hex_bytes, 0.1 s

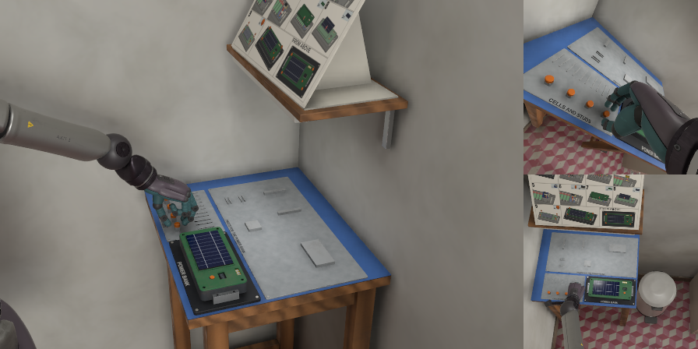R -197 743 1184, 4 100 2, 95 -4 32, 23, tips 15 28 124, 24 66 125, 6 66 125, -10 40 66, -21 39 59. Base. Camera 771, 0 47 89, 100 0 0

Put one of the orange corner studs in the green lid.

7FF800808800800800C22800800800800800800800800800800800800800800800800800800
